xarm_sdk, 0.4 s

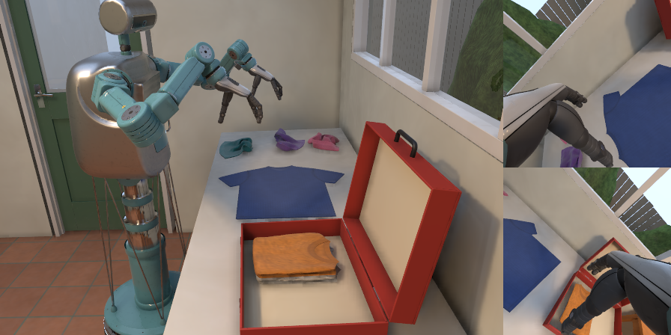R 453 -285 401, 0 0 -100, 100 0 0, 96, tips 15 -12 123, 21 106 124, 4 106 125. L 543 184 357, 0 0 -100, -100 0 0, 96, tips 15 12 123, 21 -106 124, 4 -106 125. Base. Camera 513 -1531 749, -2 92 -38, 100 1 -5
right.set_servo_cartesian([452.7, -285.1, 401.0, -180.0, 0.1, 90.0])
right.set_gripper_position(850)
right.move_thumb(15.0, -12.0, 123.1)
right.move_index(21.2, 105.6, 124.3)
right.move_middle(4.0, 106.3, 125.3)
left.set_servo_cartesian([542.7, 184.3, 357.5, 179.9, -0.1, -90.0])
left.set_gripper_position(850)
left.move_thumb(15.2, 12.0, 123.1)
left.move_index(21.2, -105.7, 124.2)
left.move_middle(4.1, -106.2, 125.3)
base.move(0.0, 0.0, 0.0)

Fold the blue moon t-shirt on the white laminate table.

right.set_servo_cartesian([453.3, -284.8, 355.0, -180.0, 0.0, 90.0])
left.set_servo_cartesian([544.5, 184.3, 310.4, 180.0, 0.0, -90.0])
base.move(0.0, -0.3, 0.0)
